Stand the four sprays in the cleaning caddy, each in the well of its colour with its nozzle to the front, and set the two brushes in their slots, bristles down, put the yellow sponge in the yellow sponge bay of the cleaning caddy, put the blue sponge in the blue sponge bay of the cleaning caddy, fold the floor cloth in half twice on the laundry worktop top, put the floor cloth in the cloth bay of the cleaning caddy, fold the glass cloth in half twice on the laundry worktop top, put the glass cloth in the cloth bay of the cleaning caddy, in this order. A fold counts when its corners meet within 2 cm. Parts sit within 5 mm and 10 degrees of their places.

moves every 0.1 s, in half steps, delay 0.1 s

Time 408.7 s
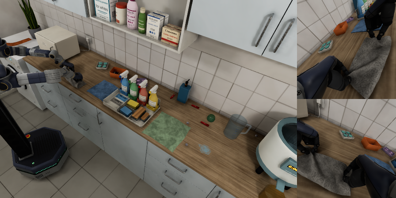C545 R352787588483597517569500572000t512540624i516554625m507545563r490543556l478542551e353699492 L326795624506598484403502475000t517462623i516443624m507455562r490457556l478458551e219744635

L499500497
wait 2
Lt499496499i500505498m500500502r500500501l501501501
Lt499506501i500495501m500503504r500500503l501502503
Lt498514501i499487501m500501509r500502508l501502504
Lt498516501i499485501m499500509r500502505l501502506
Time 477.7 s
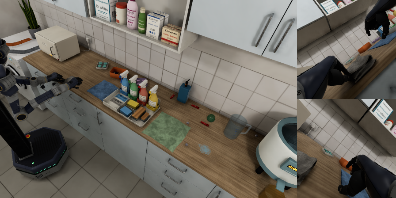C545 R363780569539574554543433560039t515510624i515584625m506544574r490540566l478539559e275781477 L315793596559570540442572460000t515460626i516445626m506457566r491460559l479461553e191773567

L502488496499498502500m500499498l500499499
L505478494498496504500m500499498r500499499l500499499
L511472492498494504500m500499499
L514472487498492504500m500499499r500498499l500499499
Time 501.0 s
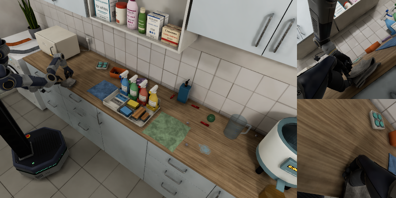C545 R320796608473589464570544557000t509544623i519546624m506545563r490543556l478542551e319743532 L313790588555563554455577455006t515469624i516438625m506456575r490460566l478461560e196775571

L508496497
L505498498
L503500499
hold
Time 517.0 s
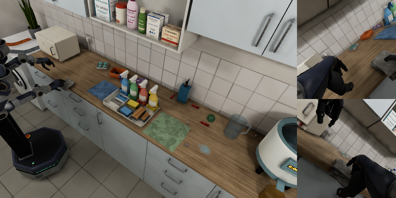C545 R318796578538575553544434561051t516501624i515592626m506544574r490540566l479539559e244772471 L289769610533593516428535441023t515480624i515427625m507456574r490460566l479461559e189772569

R512504515503500499500
R514500516
R510492515
R506488510
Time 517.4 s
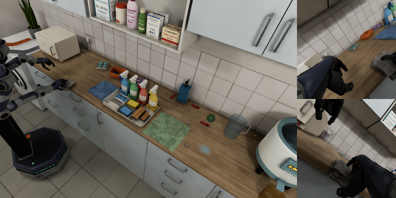C545 R321797582539574555543433560051t516501624i515592626m506544574r490540566l479539559e247773474 L289769610533593516428535441023t515480624i515427625m507456574r490460566l479461559e189772569

R505484507
R504484505
R502488501
hold
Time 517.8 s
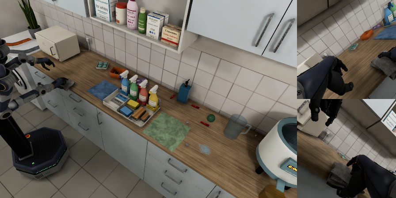C545 R322794584539574555543433560051t516501624i515592626m506544574r490540566l479539559e248774476 L289769610533593516428535441023t515480624i515427625m507456574r490460566l479461559e189772569

hold
hold
R499506497
R497512496
R498514499
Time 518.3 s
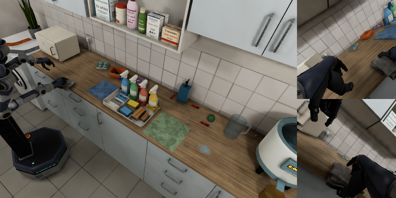C545 R322794584539574555543433560051t516501624i515592626m506544574r490540566l479539559e248774476 L289769610533593516428535441023t515480624i515427625m507456574r490460566l479461559e189772569

R502514501
R506508505
R509502509
R508498511
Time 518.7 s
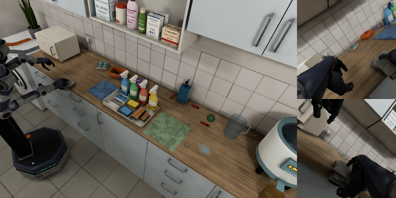C545 R323797585539574555543433560051t516501624i515592626m506544574r490540566l479539559e249774476 L289769610533593516428535441023t515480624i515427625m507456574r490460566l479461559e189772569

R507496508
R503496504
hold
Rt499500501
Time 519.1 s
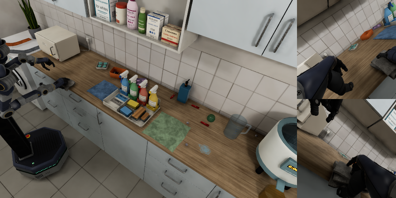C545 R324796587539574555543433560052t516501624i515592626m506544574r490540566l479539559e250775478 L289769610533593516428535441023t515480624i515427625m507456574r490460566l479461559e189772569

R501498498
Rt500506500i500497500
R499496497t500503500i500496500
R497496496t500503500i500496500
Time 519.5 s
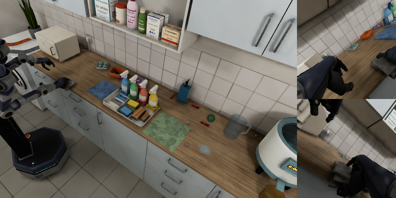C545 R324796587539574555543433560048t515503625i515591626m506544574r490540566l479539559e250775478 L289769610533593516428535441023t515480624i515427625m507456574r490460566l479461559e189772569

R496496495t500504500i500496500
R497494494t500504500i500496500
R497494494i500496500
R496494495t500503500i500496500
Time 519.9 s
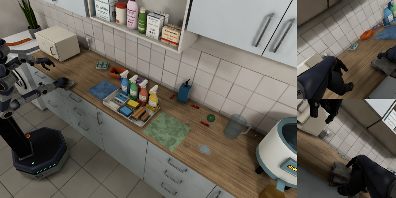C545 R324795586539574555543433560042t515507625i515585626m506544574r490540566l479539559e250775478 L289769610533593516428535441023t515480624i515427625m507456574r490460566l479461559e189772569

R497494494t500503500i500496500
R497496494t500503500i500496500
R497496494t500503500i500495500
R498496495t500503500i500495500
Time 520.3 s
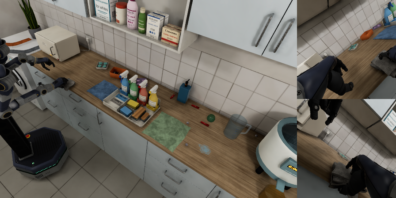C545 R323794585539574555543433560037t515510625i515581626m506544574r490540566l479539559e249775477 L289769610533593516428535441023t515480624i515427625m507456574r490460566l479461559e189772569

R497496496t500503500i500495500
R496496495t500504500i500495500
Rt500504500i500495500
R497498496t500504500i500495500
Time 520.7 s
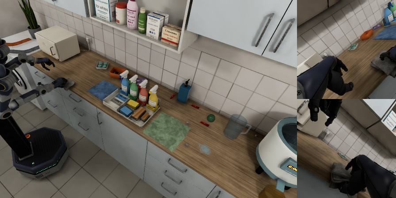C545 R322794584539574555543433560030t515514625i515574626m506544574r490540566l479539559e248774476 L289769610533593516428535441023t515480624i515427625m507456574r490460566l479461559e189772569

Rt500505500i500494500
R499498497t500505500i500494500
Rt500505500i500494500
Rt500505500i500494500
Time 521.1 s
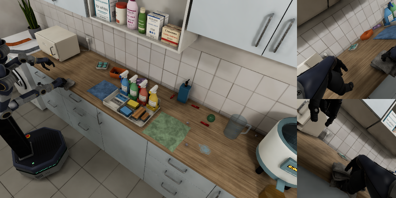C545 R322794584539574555543433560022t515519625i516568626m506544574r490540566l479539559e248774476 L289769610533593516428535441023t515480624i515427625m507456574r490460566l479461559e189772569

Rt500506500i500494500
Rt500506500i500493500
Rt500506500i501493500
Rt500507499i501492499
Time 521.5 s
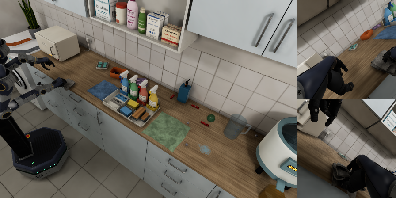C545 R322793584539574555543433560014t515524625i515562626m506544574r490540566l479539559e248774476 L289769610533593516428535441023t515480624i515427625m507456574r490460566l479461559e189772569

Rt500507499i501492499
Rt500508499i501492499
Ri500496499
Rt501506499i501493498
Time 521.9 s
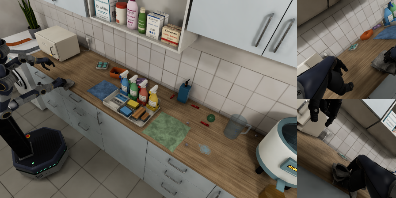C545 R322793584539574555543433560009t514526625i516558627m506544574r490540566l479539559e248774476 L289769610533593516428535441023t515480624i515427625m507456574r490460566l479461559e189772569

Rt501512497i501488496m500500498r500500498l500500498
Rt502516496i503483494m500500497r500500497
Rt502516495m500500497l501500497
Rt502516496m500500497r500500497
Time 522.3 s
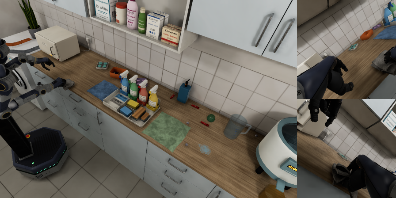C545 R322793584539574555543433560007t514527625i516555626m506544572r490540565l479539558e248774476 L289769610533593516428535441023t515480624i515427625m507456574r490460566l479461559e189772569

Ri502486495m500500497r500500497l501500498
Rm500500497l500500498
Rm500500497r500500497l500500498
Ri502485495m500500497l500500498
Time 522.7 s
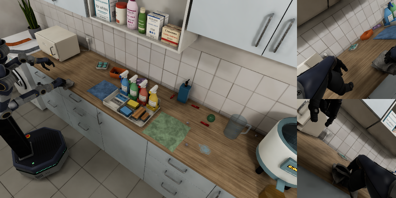C545 R322793584539574555543433560006t515528625i517554626m506544568r490540561l479539555e248774476 L289769610533593516428535441023t515480624i515427625m507456574r490460566l479461559e189772569

R502496501m500500497r500501497l500501498
R502484501t502516496m500500497r500501497l500501498
R504470502t502517495i502485494m500500497l500501498
R503462504m500501498r500501498
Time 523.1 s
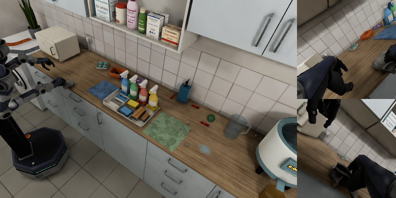C545 R322791584539574555543433560005t514528625i517553626m506544565r490541558l479540553e248774476 L289769610533593516428535441023t515480624i515427625m507456574r490460566l479461559e189772569

R504452505t502517496l500501499
R507446508r499501499
R510442512r499501499
R513438518r499502499
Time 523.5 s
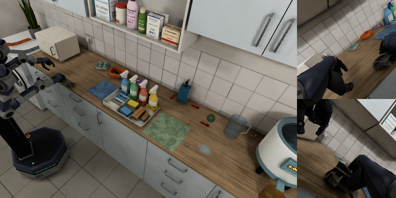C545 R324780586539574555543433560004t514529625i516553626m506545563r490542556l478541551e251776478 L289769610533593516428535441023t515480624i515427625m507456574r490460566l479461559e189772569

R514434521501500498500e539512534
R513434518i503484494
R511434517
R509432514
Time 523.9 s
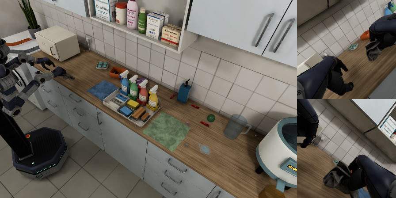C545 R327766591539574554543433560004t514530625i517554626m506545563r490543556l478542551e259778485 L289769610533593516428535441023t515480624i515427625m507456574r490460566l479461559e189772569

R506432510
R503442506
R503460504
R502480501
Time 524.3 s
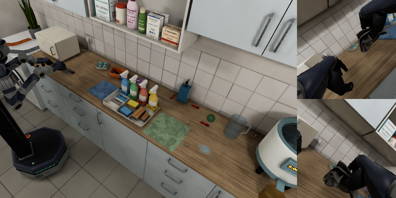C545 R328754593539574555543433560004t515529625i517553626m506545563r490543556l478542551e257775498 L289769611533593516428535441023t515480624i515427625m507456574r490460566l479461559e189772569

hold
hold
hold
hold
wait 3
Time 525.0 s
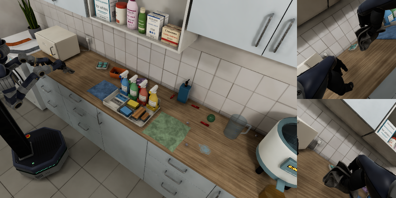C545 R329752593539574555543432560004t515529625i517553626m506545563r490543556l478542551e256775500 L289769610533593516428535441023t515480624i515427625m507456574r490460566l479461559e189772569

Re474486516
Re448472529
Re442462533
Re444458534
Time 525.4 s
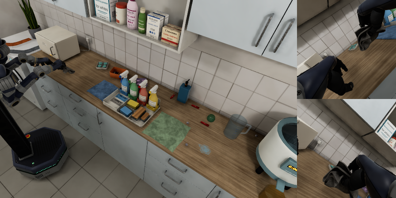C545 R329752593539574555543432560004t515529625i517553626m506545563r490543556l478542551e250772503 L289769610533593516428535441023t515480624i515427625m507456574r490460566l479461559e189772569

Re447454536
Re450450535
Re455446535
Re459444535
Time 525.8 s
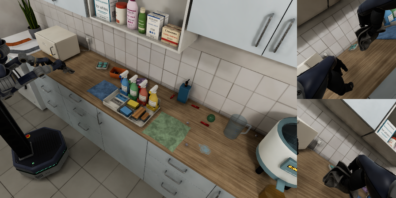C545 R329752593539574555543432560004t515529625i517553626m506545563r490543556l478542551e239762511 L289769610533593516428535441023t515480624i515427625m507456574r490460566l479461559e189772569

Re465448533
hold
hold
hold
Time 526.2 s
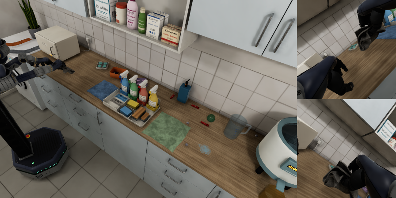C545 R329752594539574555543432560004t515529625i517553626m506545563r490543556l478542551e232752517 L289769611533593516428535441023t515480624i515427625m507456574r490460566l479461559e189772569

hold
hold
hold
B503496497
B511485491
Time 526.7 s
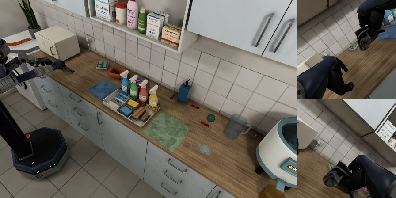C545 R329752593539574555543432560004t515529625i517553626m506545563r490543556l478542551e232752517 L289769610533593516428535441023t515480624i515427625m507456574r490460566l479461559e189772569

B520472484
B526462478
B530457474
B531456474
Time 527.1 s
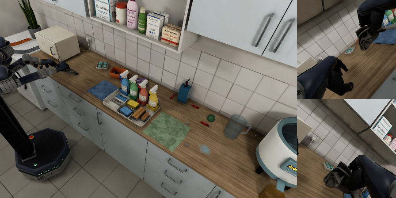C545 R343752584542574553546432558004t514529625i517553626m506545563r490543556l478542551e244752512 L304769603534593514425536444023t515480624i515427625m507456574r490460566l479461559e204772565

B529459476
B523467480
B515479487
hold
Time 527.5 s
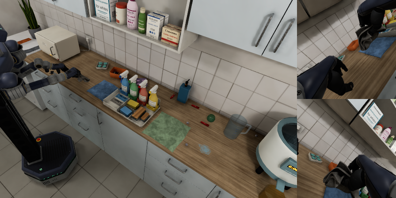C545 R370753566545574550550433554004t514529625i517553626m506545563r490543556l478542551e264752502 L332769588534593512421535450023t515480624i515427625m507456574r490460566l479461559e227772558

hold
R490498506
hold
hold
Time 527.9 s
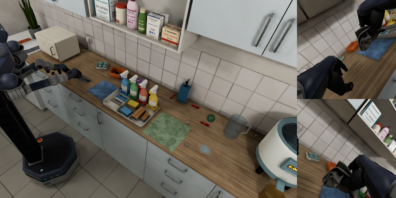C545 R370752565546574550550432554004t514529625i517553626m506545563r490543556l478542551e265752501 L333769587535593511421536450023t515480624i515427625m507456574r490460566l479461559e229772557

hold
hold
hold
hold
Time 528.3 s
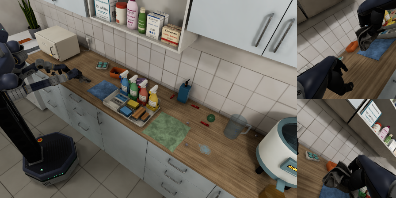C545 R372752564546574549550433554004t514529625i517553626m506545563r490543556l478542551e266752501 L334769586534593511421535450023t515480624i515427625m507456574r490460566l479461559e230772557

hold
hold
hold
Re506512492
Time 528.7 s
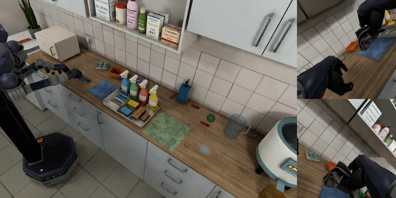C545 R371752565546574549550432554004t514529625i517553626m506545563r490543556l478542551e266752501 L334769587534593511421535450023t515480624i515427625m507456574r490460566l479461559e230772557

Re519534476
Re529550466
Re536554460
Re542552459
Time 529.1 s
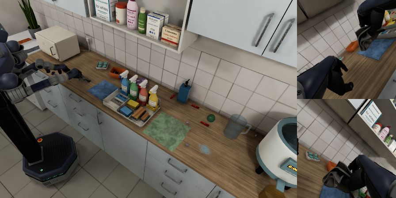C545 R371752565546574549550433554004t514529625i517553626m506545563r490543556l478542551e269758497 L334769586534593511421535450023t515480624i515427625m507456574r490460566l479461559e230772557

Re545548458
Re548544460
Re551540459
Re549534462
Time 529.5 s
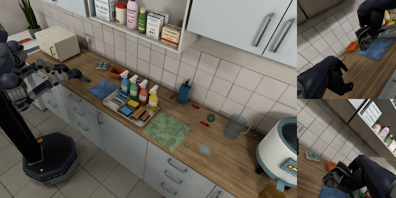C545 R371752564546574549550433554004t514529625i517553626m506545563r490543556l478542551e279769487 L334769586534593511421535450023t515480624i515427625m507456574r490460566l479461559e230772557

hold
hold
hold
hold
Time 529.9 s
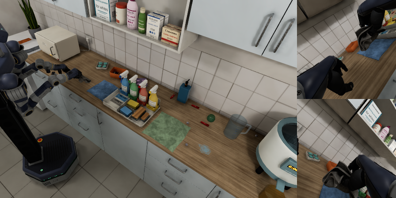C545 R371752564546574549550433554004t514529625i517553626m506545563r490543556l478542551e285773483 L334769586534593511421535450023t515480624i515427625m507456574r490460566l479461559e230772557

hold
R502500479500498500500e519514476
R507502456500494500500e534524452
R510502438500492500500e545530431
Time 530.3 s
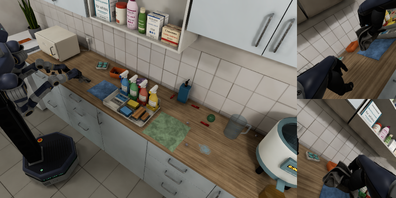C545 R371752563546574550550433554004t514529625i517553626m506545563r490543556l478542551e286775481 L334769587534593511421535450023t515480624i515427625m507456574r490460566l479461559e230772557

R511502427500490500500
R510502429500490500500
R510500438500492500500e594510373
R509498444501494498500e600494365
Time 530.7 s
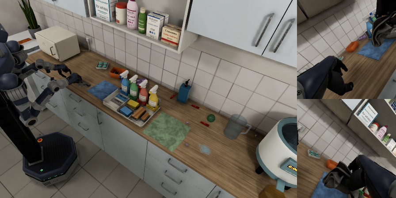C545 R374753549542574553546432558004t514529625i517553626m506545563r490543556l478542551e299780462 L334769586534593511421535450023t515480624i515427625m507456574r490460566l479461559e230772557

R506500449500494500500e579478379
R504504457499494502500e548474412
R500502478e520486457
Re504496488
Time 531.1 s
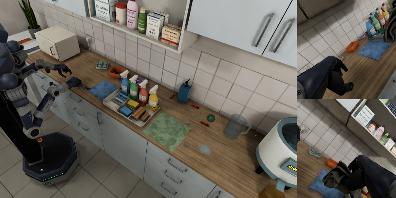C545 R375753539540574555544432559004t515529625i517553626m506545563r490543556l478542551e316777436 L334769586534593511421535450023t515480624i515427625m507456574r490460566l479461559e230772557

R497498501
hold
hold
hold
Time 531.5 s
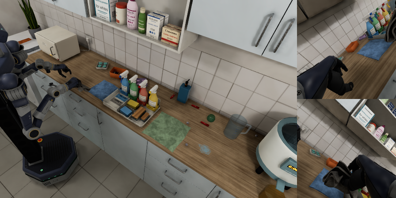C545 R376753537539574555543433560004t515529625i517553626m506545563r490543556l478542551e316776435 L334769586534593511421535450023t515480624i515427625m507456574r490460566l479461559e229772557

hold
R513500493497500501500
R532502487496500503500
R555504481494500503500
R576504475491500504500e576472472
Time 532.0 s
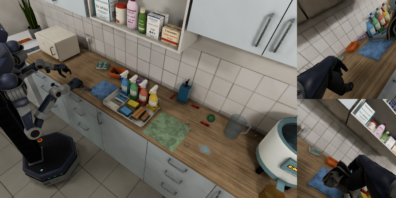C545 R381754536538576553544435561004t515529625i517553626m506545563r490543556l478542551e319776435 L334769586534593511421535450023t515480624i515427625m507456574r490460566l479461559e229772557

R587504471492500507500e592456458
R591502469492500507500
R591502469490500506500
R589502468490500506500t502517495
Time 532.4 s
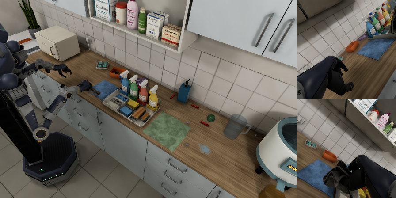C545 R400755529534581547547442566005t515529625i517553626m506545563r490543556l478542551e337767427 L334769586534593511421535450023t515480624i515427625m507456574r490460566l479461559e230772557

R588504469490500506500
R590504470490502506500
R587504471490502506500
R580502472490500506500
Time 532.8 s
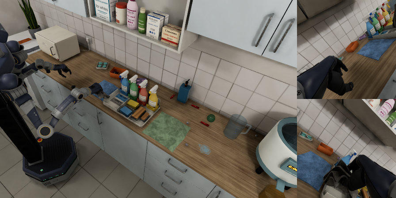C545 R420757522530586541551450570005t515529625i517552626m506545563r490543556l478542551e351755422 L334769586534593512421535450023t515480624i515427625m507456574r490460566l479461559e229772557

R561502478494500503500
R540500485496500503500e522474500
R517500493
hold
